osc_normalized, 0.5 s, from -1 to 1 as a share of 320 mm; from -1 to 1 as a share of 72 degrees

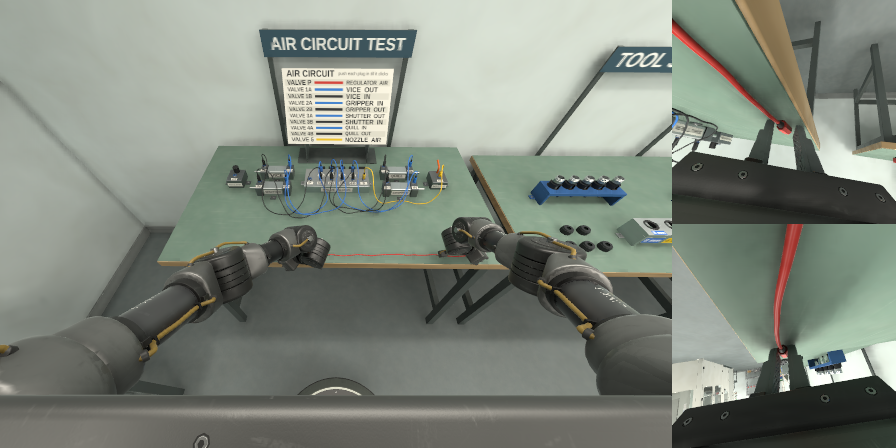R 598 -528 15, 20 -74 -64, 97 26 0, 12. L 586 201 15, 36 68 -64, -88 47 0, 27. Base. Head 0 52. Camera 124 1 775, 62 0 -78, 0 -100 0

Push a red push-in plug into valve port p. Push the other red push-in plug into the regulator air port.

[0.000, 0.000, 0.000, 0.000, 0.000, 0.000, 1.00, -0.001, 0.002, -0.003, 0.003, -0.002, 0.001, 0.99, 0.000, 0.000, 0.000, 0.000, 0.000]
